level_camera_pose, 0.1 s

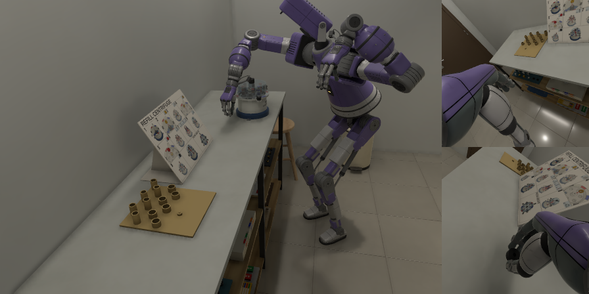R 3 642 1662, 0 100 0, -53 0 -85, 18, tips 15 30 124, 24 63 125, 6 63 125, -10 43 55. L 391 391 1270, 0 100 0, 75 0 66, 96, tips 15 12 123, 21 -106 124, 4 -106 125, -13 -107 122. Base. Camera 731, -3 45 89, 100 7 0
R501661666500600500447500415018t500500500i500500500m500500500r500500500 L598598567500600500575500566096t500500500i500500500m500500500r500500500 B500500500

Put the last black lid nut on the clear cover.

R501661665500600500447500415003t502516495i499492498m500493497 B491486500
